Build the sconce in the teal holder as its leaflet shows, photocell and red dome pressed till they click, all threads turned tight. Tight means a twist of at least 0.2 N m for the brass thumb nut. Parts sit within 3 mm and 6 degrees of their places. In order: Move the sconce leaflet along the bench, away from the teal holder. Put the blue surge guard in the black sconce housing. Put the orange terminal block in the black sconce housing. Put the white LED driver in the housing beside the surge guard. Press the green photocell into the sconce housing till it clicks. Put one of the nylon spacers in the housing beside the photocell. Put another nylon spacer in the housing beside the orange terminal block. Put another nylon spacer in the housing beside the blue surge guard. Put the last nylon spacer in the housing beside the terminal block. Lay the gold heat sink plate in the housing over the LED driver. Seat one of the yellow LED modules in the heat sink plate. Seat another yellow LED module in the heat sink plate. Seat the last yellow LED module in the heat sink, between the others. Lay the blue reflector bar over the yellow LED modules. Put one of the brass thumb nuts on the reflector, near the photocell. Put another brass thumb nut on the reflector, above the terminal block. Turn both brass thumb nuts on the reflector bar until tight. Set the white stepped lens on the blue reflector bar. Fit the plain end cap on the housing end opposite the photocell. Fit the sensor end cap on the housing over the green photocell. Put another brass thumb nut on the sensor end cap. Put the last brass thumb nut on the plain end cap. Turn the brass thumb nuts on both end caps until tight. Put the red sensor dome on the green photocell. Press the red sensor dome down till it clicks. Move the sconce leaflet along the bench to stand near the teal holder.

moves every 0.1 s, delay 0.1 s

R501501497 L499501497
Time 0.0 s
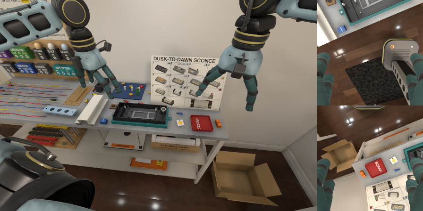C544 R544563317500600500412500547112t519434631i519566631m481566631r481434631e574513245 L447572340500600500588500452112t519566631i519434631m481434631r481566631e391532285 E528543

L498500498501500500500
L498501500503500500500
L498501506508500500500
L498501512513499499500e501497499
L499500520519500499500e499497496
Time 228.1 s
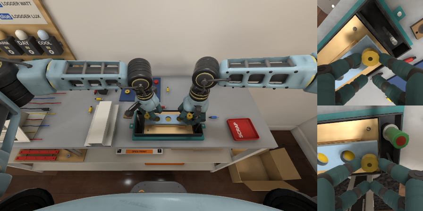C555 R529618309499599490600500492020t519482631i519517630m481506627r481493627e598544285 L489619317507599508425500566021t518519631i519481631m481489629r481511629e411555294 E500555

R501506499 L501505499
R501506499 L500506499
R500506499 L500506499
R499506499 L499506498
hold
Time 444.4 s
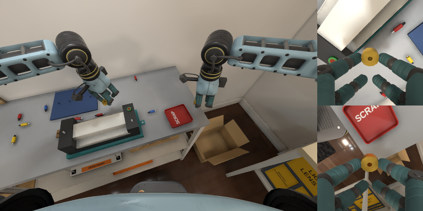C555 R540605321510599497521500598021t519481631i519518631m481511629r481490629e600542283 L447605326504599510411499546021t519519631i519481631m481488629r481511629e385545273 E500555

B489508551
B487510562
B487510566
B487510564
B489509555
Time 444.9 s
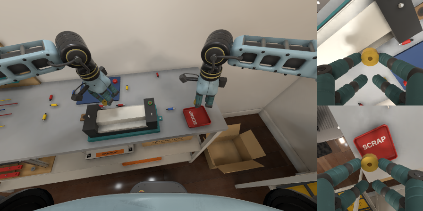C555 R540605321510599498521500598021t519481631i519518631m481511629r481490629e601542283 L447605326505599510411499546021t519519631i519481631m481488629r481511629e385545273 E500555

R502500499 B492506540
B495503522
hold
hold
hold
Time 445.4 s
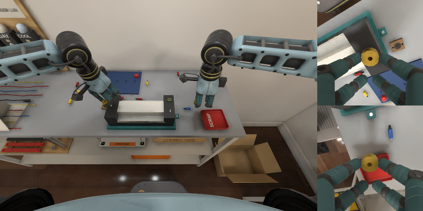C555 R540605321510599498521500598021t519481631i519518631m481511629r481490629e601542284 L448605326505599510411500546021t519519631i519481631m481488629r481511629e385545273 E500555

hold
hold
R488489498500492500500 L500491504500493500500
R475479498500483500500 L500486509500486500500
R461467499500473500500 L500496511499484500500
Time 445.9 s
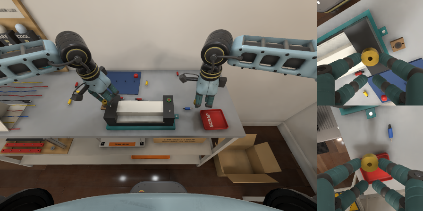C555 R539604321510599498519500598021t519481631i519518631m481511629r481490629e600541284 L447605326504599510410499544021t519519631i519481631m481488629r481511629e385545273 E500555

R452464499501466500500 L499513509500487500500
R445475498501462500500t500506498i500491497m500499499r500502499 L499525505500493500500
R444494497501461500500t500507498i500489496m500497498r500503498 L500525502i500508498r500499500
R458521497500471500500t500508498i500488496m500496498r500505498 L500517499t500494498i500510497m500502499r500497499
R477541498500484500500t500509497i500486495m500495498r500505498e480515512 Lt500493497i500511496m500504498r500496498
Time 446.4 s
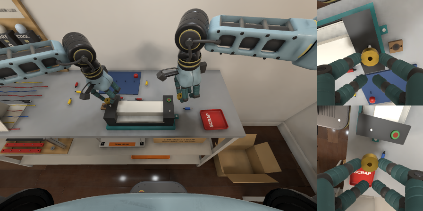C555 R520594320511599503472500596021t519481631i519518631m481510628r481491628e586537292 L447609330503599510404500529021t519519631i519481631m481488629r481511629e387546276 E500555

R493548499500494501500t500510497i500484494m500495498r500505498 Lt500494498i500509497m500502499r500498499
R500543499m500495498r500505498 Lt500496499i500507498m500498501r500502501
R502528499
L501499499
hold
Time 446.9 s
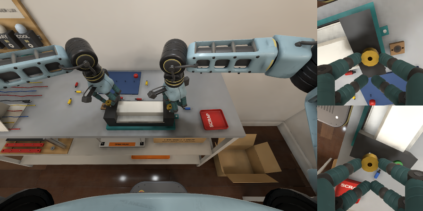C555 R513610320510599504458500591020t519482631i519518631m481507627r481494627e580543295 L447611330503599510404500529021t519519630i519481631m481489629r481510629e387547276 E500555

R501500499501500500500t500507498i500489496m500501500r500499500
Rt500504499i500493498m500505502r500495502
Rr500496502
R501501499m500503501 L501500499
R501503499 L501502500499499501500
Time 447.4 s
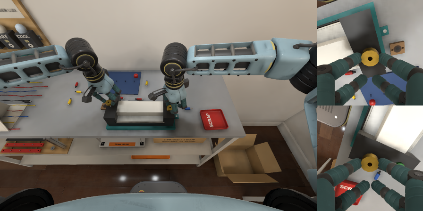C555 R514611320510599505458500591021t519481631i519518631m481510628r481491628e580543295 L447611330503599510404500529021t519519630i519481631m481488629r481511629e387547276 E500555

R502505499 L502504500
R502506499 L502506500
R502506499 L501506499
R501506499 L501506499
R500505499 L500505499
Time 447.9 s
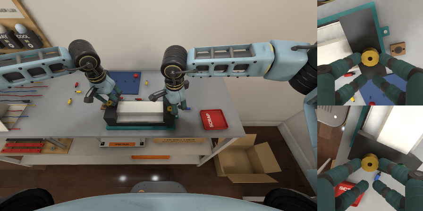C555 R514613320510599505458500591021t519481631i519518631m481511629r481490629e580544295 L448613330502600509404499528021t519519630i519481631m481488629r481511629e388548277 E500555

Li500508498m500501500
L501501499i500507498m500499500
R501499499t500506498i500489496m500497499r500502499 L501499499t500494498i500509497m500502499r500498499
hold
hold
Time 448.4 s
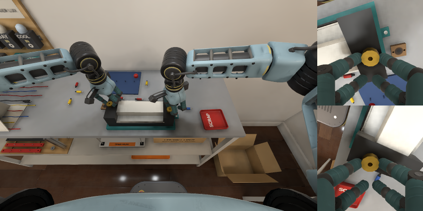C555 R514614321510599505458500591021t519482631i519518631m481510628r481491629e580545296 L448614330502600509404499528021t519519630i519482631m481489629r481510629e388548277 E500555

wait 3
R501500498500504500500t500504499i500492498m500503501r500498501 L501499498501504499500i500508498
R502500497500511500500 L502499498501511499500i500509497
R502500494500532500500 L504500496501531499500i500510497m500501499r500499499
R502500491500552500500t500503499i500492497 L507500494500551499500
R501500489500567500500t500504499 L508500492500566500500t500493498i500511496m500502499r500498499
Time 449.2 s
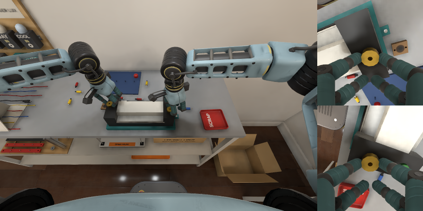C555 R514614320510599504470500596021t519482631i519519631m481511629r481490629e580545295 L448614330504599509409500541021t519518630i519482631m481490628r481509628e387549276 E500555

R499500489500572500500t500505498i500490496m500498499r500501499 L507500491500572500500t500491497i500514495m500504498r500496498
R497500489500574500500t500507498i500488496m500496499r500504499e500500500 L505500489501574500500t500489496i500517493m500507497r500493497e501500501
R495500490501574500500t500508497i500486495m500494498r500506497e500499500 L503500489500574500500t500487495i500520492m500508496r500492496
R493500492501575500500t500511496i500483493m500492496r500508496e502497499 L500499488500574500500t500486495i500522491m500509496r500491496
R492500494501575500500t500512496i500482493m500492496r500507496 L498499489500574500500t500485494i500524490m500511495r500490495
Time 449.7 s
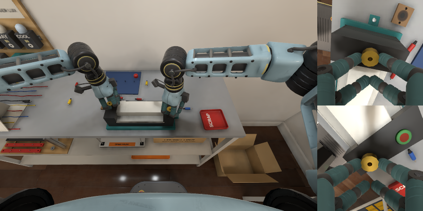C555 R513614315508599493567500574020t518482631i519518631m481508628r481493628e580546296 L451614326510599501487500599020t519518630i519482631m481493626r481506626e387549276 E500555

R491500496500575501500t500511496m500494497r500506497 L496500490500574500500m500510495
R490500498500574500500m500495498r500505498 L494500491500574500500i500523490
R490500501500574500500 L492500493500574500500t500486495m500509496r500491496
R491500503500575500500e501495499 L491500494500574500500
R492500505501575500500e503493498 L490499497500574500500t500487495i500522491m500508496r500492496
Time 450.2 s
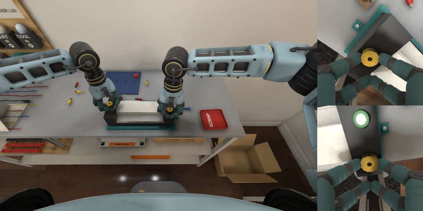C555 R508614314498599490597499474020t518482630i519517630m481507627r481494627e581545295 L449615322506599491582500557019t519518630i519482631m481494626r481505626e388550277 E500555

R494500507501575500500e502492498 L490499499501574500500
R496500509501574500500e501492498 L490499502500574500500e502497503
R498499510500574501500 L491500504500574500500i500520491m500507496r500493496e503497503
R500499510500575501500 L492500506500574500500t500488496m500507497e502497502
R503499510501575501500 L493500507500573500500i500520492e501498501
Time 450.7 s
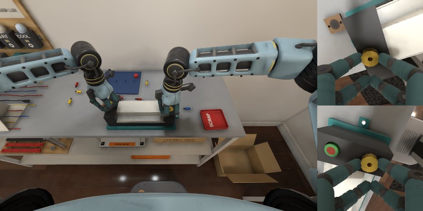C555 R505614318491600498521500402020t518481630i519517630m481507627r481494627e582542295 L444614322495599491589500453019t519518630i519482631m481494627r481506627e389550278 E500555

R505500509501575500500 L496499509501574500500
R507500508500570500500 L498499509501570500500
R506500505500550500500 L499499507501550500500
hold
hold
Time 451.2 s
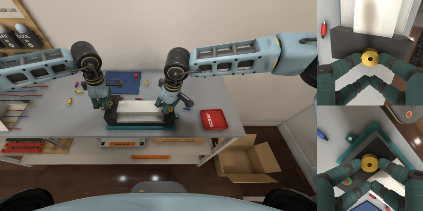C555 R507614322493599507427500432020t518482630i519517630m481507627r481494627e581538294 L442614325490600499507500400019t519518630i519482631m481494627r481506627e389549278 E500555

R502499499500502500500 L502499500500502501500t500490497i500516494m500504498r500496498
Lt500494498i500510497m500498501r500502501
Lt500495499i500508498m500496502r500504502
L501500499t500493498i500510497m500498501r500501501
R501500499500497500500t500506498i500491497m500497499r500503499 L501500499500497500500t500496499i500505499m500500499
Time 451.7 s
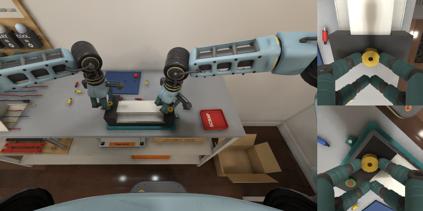C555 R507614322494599508422500438020t518482630i519518631m481507627r481494627e580538294 L442614326490599500499500400021t519519630i519482631m481492628r481508628e389549278 E500555

R501500499500493500500t500499500i500499500m500499500r500499500 L501499498500494500500t500499500i500500499m500502499r500498499
R500500497500479500500t500498500i500502500m500502500r500498500 L502499496500480500500t500502500i500498500m500499499r500501499
R498499494500459500500t500497500i500503500m500503500r500497500 L503499493500459500500t500503500i500497500m500498500r500503500
R497499492500441500500m500503500 L504498491500441500500r500503500e502499502
R497499490500431500500 L505498490500431500500e501499501
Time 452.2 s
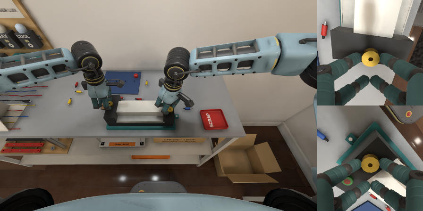C555 R506614321492599506436500423025t518480630i519521631m481508627r481492627e581539294 L442614325490599498520500402025t519521631i519480631m481491627r481508627e389550278 E500555

R498498489500428500500t500501500m500503500r500497500 L507498491500428500500t500499500m500493502r500507502e501499501
R500498488500427500500t500501500m500508502r500491502 L508499492500427500500t500499500m500491503r500509503
R503499489500428500500t500500501m500509503r500490503 L510499494500427500500m500491503r500509503
R505499490500428500500m500508503r500491503 L511499496500427500500i500499500m500493502r500507502
R507499491500428500500 L511499499500427500500t500501500e499499499
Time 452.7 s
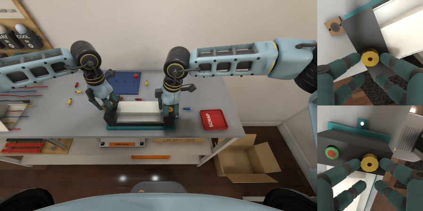C555 R506614317491600496534500406027t518479631i519521631m481516629r481485629e582543295 L445614321497599490595500468026t519521631i519479631m481483630r481517630e388550278 E500555

R509499492500427500500 L511499501500427500500
R510500494499427500500m500502500 L510499503500428500500
R510500496499427500500r500499500 L509499505500428500500m500499500r500501500
R511500498499428500500m500501500 L507499507500428500500
R511500500500428500500e497501501 L505500508500427500500e499498498
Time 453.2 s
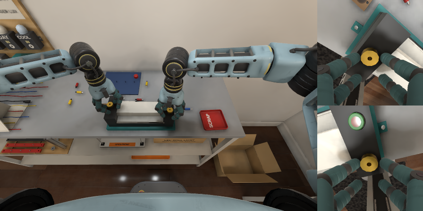C555 R509615314499599490599499485027t518478631i519521631m481521631r481479631e581546295 L449615322507599493573500568028t519522631i519478631m481479631r481521631e388551277 E500555

R510501503500428500500e497500501 L504501509500427500500e500497499
R509501505500427500500e497499501 L502500509500427500500e500497499
R508501507500427500500 L499500509500427500500e500498500
R506501508500427500500r500499500 L497500509500427500500e500498500
R504500507500440500500 L497501507500440500500
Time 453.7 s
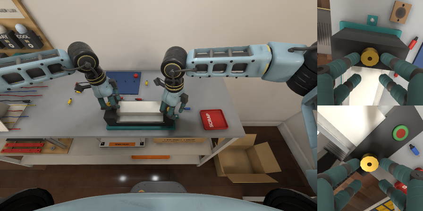C555 R513614316508599494560500580027t518478631i519521631m481521631r481479631e580546296 L450614327510599502475500597028t519522631i519478631m481478631r481522631e387549276 E500555

R503500504500463500500m500501500 L498500504500463499500
hold
hold
hold
hold
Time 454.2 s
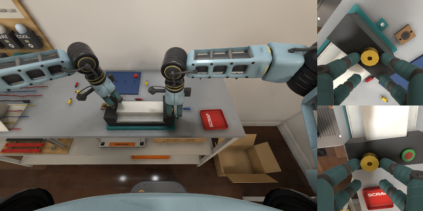C555 R514615318510599499510500599027t518478631i519521631m481522631r481478631e580546295 L449614329508599507429501570028t519522631i519478631m481478631r481522631e387549276 E500555

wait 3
R501500499
hold
hold
R500499498500504500500t501505499i500496500m500496500r500504500 L501500498500504501500t500496500i500505500m500504500r500495500
R500499497500511500500 L502500497500511501500
R498499494500530500500t500502499i500496500m500496500 L503500495500531500500t500496500i500505500m500504500
R497499492500550500500t500504499i500495499m500496499r500504499 L504499493500551500500t500498499i500506498m500504499r500495499
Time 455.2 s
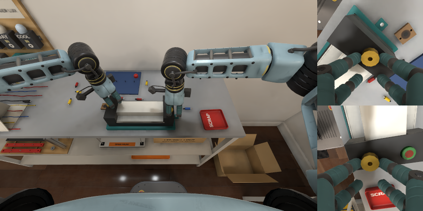C555 R514615318510599498518500598023t519481631i519520631m481519631r481481631e580546296 L450615329508599507434500576023t519520631i519480631m481481631r481518631e387549276 E500555

R495500491500565500500t500512496i500483493m500485494r500515494 L503499491500565500500t500489496i500517493m500515494r500484494
R494500491500571500500t500519492i500472487m500475488r500525488e500499500 L503499489501570500500t500482492i500528486m500525487r500475487e502500502
R493500493500572500500t500520491i500470484m500476487r500524487 L500499489501572500500t500482492i500530485m500524488r500477487e502499502
R492499495500573500500t500520492i500471486m500485493r500515493 L498499489500573500500t500482493m500515492r500485492e503499503
R491499497500573500500t500518493i500474488m500488495r500511495 L496499490500573500500t500484494i500528487m500513494r500487494e504501504
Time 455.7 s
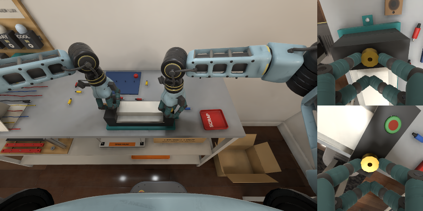C555 R512615314505599490591500542019t518482630i519517630m481505626r481495626e580546296 L451615325510599498524500597019t519517630i519482631m481494626r481505626e387550276 E500555

R491499499500573500500t500517494i500476489m500490496r500510496 L494499491500573500500i500526488m500512495r500488495e503500503
R491499502500573500500t500516494i500478490m500492496r500508496 L492499493500573500500t500485495i500525489m500511495r500489495
R492500504500573500500t500514495i500480492m500494497r500506497 L491499495500573500500t500486495i500523490m500509495r500491495
R493500506501573500500t500513496i500482493m500496498r500504498e501492499 L490499497500573500500t500487496i500522491m500508496r500492496
R495500507501572500500t501512496i500484494m500497499r500503499 L490499499500573500500t500488496i500519492m500506497r500494497
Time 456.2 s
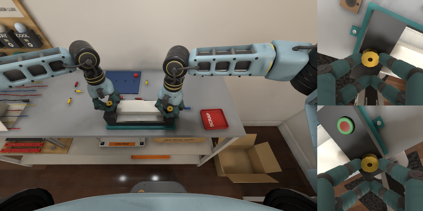C555 R507614315494599491580500440020t518482631i519517631m481506627r481494627e581544295 L447614321503599490597500525019t519518630i519482631m481494627r481505627e388549277 E500555

R497499508501572500500t501511496i500485494m500498499r500502499 L491499501501573500500t500489496i500518493m500505498r500495497
R499500509500573500500t501511497i500486495m500499500 L491499503501573500500t500490497i500517494m500504499r500496498
R501500510500573500500t500510497r500501499 L492499506500573500500i500516494m500503499r500497498
R503500510500573500500i500487496m500500499r500501500 L494499507500572500500e502498502
R506499509500572500500t500509497r500500501 L496499508500572501500t500491497i500514495m500502499r500498499e502497502
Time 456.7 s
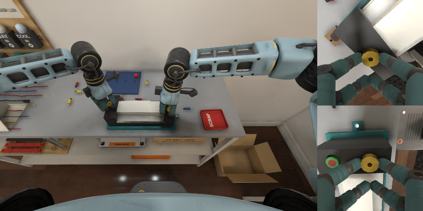C555 R505615319490599501486500401020t518482631i519518631m481507628r481493627e582542295 L443615323493599493568499427020t519519631i519483631m481493627r481506627e389550278 E500555

R507500507500569500500i500488496m500501500e496489499 L498499509501569500500e500497501
R506500504500549500500r500499500 L499499506501549500500i500513495m500501499r500499499
Rt500508498 L500499503500526500500i500513496
Ri500488496
Lt500490497i500514495m500503499r500497499
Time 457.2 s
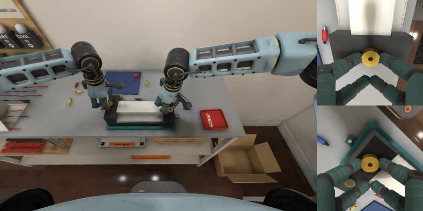C555 R507615322493599508423499437020t518482631i519518631m481508627r481492628e580538294 L442615326490599500500500400020t519519631i519482631m481493627r481507627e388549277 E500555

Li500515494r500496499
Rm500501500
R501499499500498499500t500504499i500494498 L501499499501498500500t500495498i500508497m500502499r500498499
R501499498500494500500t500500499i500501500m500499500 L501499498501494500500t499500500i500499500m500500499r500501500
R500499497500480500500t500498500i500502500m500502500r500498500 L502499496500480500500t500502500i500498500m500498500r500503500
R498499494500458500500t500496500i500504500m500504500r500495500 L503498493500459500500t500503500i500496500m500496500r500504500
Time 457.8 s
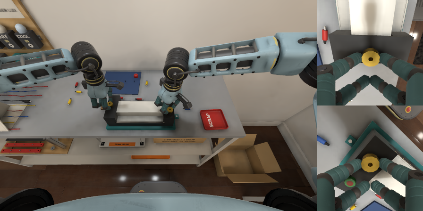C555 R507615322493600507425500434023t518481631i519520631m481508627r481492627e580538294 L442615325490599500504500400022t518520631i519481631m481493627r481507628e389549277 E500555

R497498491500440500500 L504498491500440500500
R497499489500430500500t500498500 L505498490500430500500t500502500
R498498489500428501500i500499500m500506502r500495502 L507499491500427500500t500499500m500493502r500507502e500499500
R501499489500427501500i500499500m500507503r500493503 L509499492500427500500t500499500m500491503r500509503e500498500
R503498489500427501500m500508503r500493503 L510498495499427500500m500491503r500509503e500498500
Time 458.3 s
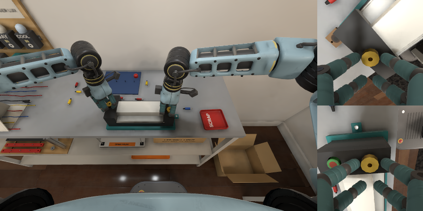C555 R505614318490600499504499400029t518478631i519523631m481514628r481486628e582542294 L444614322494600492580500440028t519522631i519478631m481486628r481513628e388550278 E500555

R506499489500426500500t501500500r500494502 L511498496499427500500r500506502
R507499491500426500500m500504501 L511499499500427500500m500496501r500504501
R508500492500427500500e496504502 L510499501500427500500
R509500494500427500500e496504502 L509500503500427500500t500501500
R511500496500427500500r500499500e498502501 L509500505500427500500
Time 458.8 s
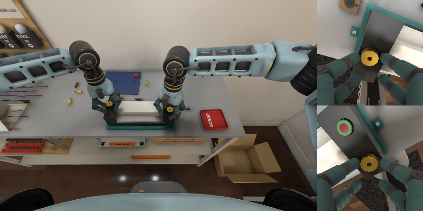C555 R508614314496599490590499457028t519478631i519522631m481521631r481479631e581545295 L448614322505599491591500543027t519521631i519478631m481479631r481521631e388550277 E500555

R511500499500427500500e498502501 L508500507500427500500r500501500
R511500501499427500500 L506500508500427500500
R510500503499427500500 L503500509500426500500e499498499
R509501505499426500500 L501500509500426500500e499496499
R508501507500426500500 L499501509500426500500e499496499
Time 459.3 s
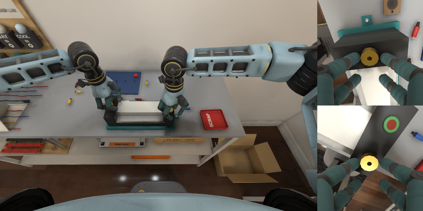C555 R512614315507599491581500559028t519478631i519522631m481521631r481478631e580546295 L451614325510599500505500600028t519522631i519478631m481478631r481522631e387550276 E500555

R506501508500427500500 L497501509500427500500e501499501
R504500507500440500500 L497500507500440500500e501499501
R502500505500463500500 L498499504500463500500
hold
hold
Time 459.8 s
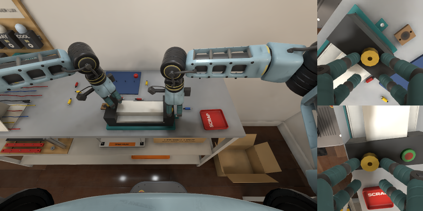C555 R514615318511599499508500600028t519478631i519522631m481521631r481478631e580546296 L449614329507599507428500569028t519522631i519478631m481478631r481522631e387549276 E500555

hold
hold
R501499498500504500500t500505500i500495500m500496500r500505500 L501500498500504500500t500496500i500505500m500504500r500495500
R500499497500511500500 L501500498500511500500
R499499494500531500500t500505500i500495500m500496500r500505500 L503500495500531500500t500496500i500505500m500504500
R498500492500551500500t500505498i500492497m500493498r500507498 L504499493500551500500t500497499i500506498m500504499r500495499
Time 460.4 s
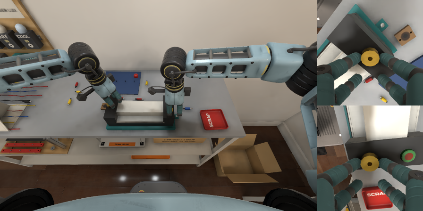C555 R514615318511599499511500599023t519480631i519520631m481519631r481481631e580546296 L449615329507599507430500571024t519520631i519480631m481481631r481519631e387549276 E500555

R496500491501566500500t500512495i500480492m500483493r500517493 L504499490500566500500t500490496i500518493m500515494r500484494
R494500491501571500500t500516492i500474487m500478489r500522489e501499500 L503499489500571499500t500482492i500528486m500525488r500475487e502500501
R493500492501573500500t500514494i500478490m500485493r500515493e502497499 L500499489500573499500i500529485m500523488r500478487
R492499494500573500500t500515494i500478490m500491496r500509496 L498499489500573500500t500482493i500529486m500515493r500486493
R491499497500574500500t500515495i500478491 L496499490501574500500t500484494i500527487m500512494r500488494
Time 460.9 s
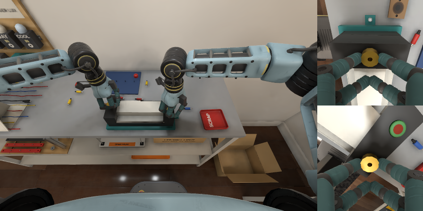C555 R512615315506599491584499555019t519482630i519517631m481506626r481494626e580546296 L451615325511599498511501599019t519517630i519482631m481494626r481505626e387550276 E500555

R490499499500574500500 L494499491501574500500i500526488m500511495r500489495
R491499502501574500500r500508496 L492499492501574500500t500486495i500525489m500510495r500490495
R491499504501573500500t500514495i500479491m500492496 L491499494500573500500i500523490m500509496r500491496
R493499506501573500500i500481492m500494497r500506497e502494498 L490499497500573500500t500487496i500522491m500508497r500492497e503498505
R494499507501573500500t500513496i500482493m500495498r500505498e501492498 L490499499500573500500t500487496i500521492m500507497r500493497e503497505
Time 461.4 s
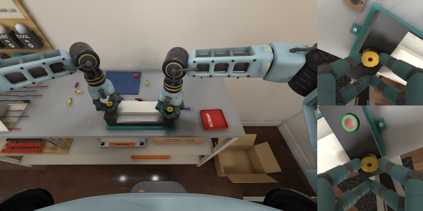C555 R508615315496599491587499451019t519482630i519517631m481506627r481494627e581545295 L448615321504599490593500537019t519518630i519482631m481494627r481505627e388551277 E500555

R496499509501574500500e501491498 L490499501501573500500t500488496i500520492m500506497r500494497e503496504
R498499510500574500500t500512496i500483493m500495498r500504498e499491499 L491499503501573500500t500489496i500518493m500504498r500495498
R501499510500574500500m500496498 L492499506500573500500t500490497i500516494m500503499r500497499
R503500510501573500500t500511497i500485494m500497499r500502499 L494499507500574501500t500491497i500514495m500502499r500499499
R506499509501573500500t501510497i500486495m500498500 L496499508500574501500m500501499r500499499
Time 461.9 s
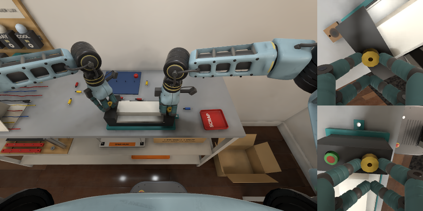C555 R505615319490600500498499400020t518482631i519517631m481506627r481494627e581542295 L443615322494599492576499436020t519518631i519483631m481493627r481506627e389550278 E500555

R507499508501569500500m500499500r500501500 L498499508501570500500t500492498i500512496r500500499
R506499505500550500500t501509497i499487495 L499499506500549500500m500500499
Rt500508498i499488496m500501500r500499500 L500499503500526500500m500501500
R503500499500509500500t500507498i499489496m500502500r500499500 Lt500491497i500514495r500498500
Rt500506499i499490497m500502501r500498501
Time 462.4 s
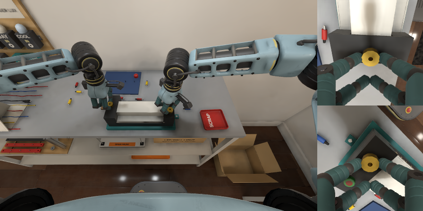C555 R507615322494600508423500436020t519482631i519518631m481507628r481493628e581539294 L442615325490599499501500400020t519519631i519482631m481493627r481507627e389550278 E500555

Rt500505498i499490497m500502501r500498501
Ri499490497
R501499499500497500500t500503499i500495499 L501499499501498500500t500496499i500507498r500499500
R501499498500494500500t500500501i500499500m500499499r500501499 L501499498501494500500t500501500i500501500m500500499r500501500
R499499497500479500500t500498501i500502500m500501500r500499500 L502499496500480500500t500502500i500498500m500498500r500502500
R498499494500458500500t500496500i500504500m500504500r500496500 L503499493500458500500t500504500i500496500m500496500r500504500e502498502
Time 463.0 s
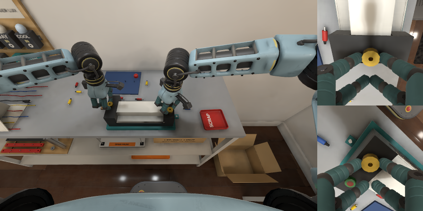C555 R507615322493599508423500436022t518481631i519519632m481509628r481491628e581539294 L442615326490599500502500400022t519520631i519482631m481492628r481507628e388550277 E500555

R497498491500440500500 L504498491500440500500r500504500e502499502
R497498490500430500500 L505498490500430500500m500496501r500504501e500498500
R499498489500427500500i500500499m500506501r500494501 L507498491500427500500t500499500m500492502r500508502e501500501
R500499488500426500500m500507502r500493502 L509498492500426500500m500491503r500509503e501501501
R503499489500426501500m500507502r500493502 L510498494500425500500m500492502r500508502e500502500
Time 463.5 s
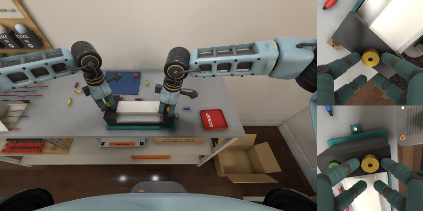C555 R505614319490600500494500400030t518477631i519523632m481514629r481486629e581542295 L443614322493600493573500432029t519523631i519478631m481487628r481513629e388550278 E500555

R505499489500426501500t500501500m500505502r500495502 L511499496499425500500r500505501e500501500
R507499491500426501500 L511499499500426500500m500497501r500503501e499501499
R509499493500426500500m500502501r500498501 L511499501500426500500e498500498
R510500495500426500500 L510499504500426500500e498500498
R511500496500426500500m500501500r500499500 L509500506500426500500r500501500e498499498
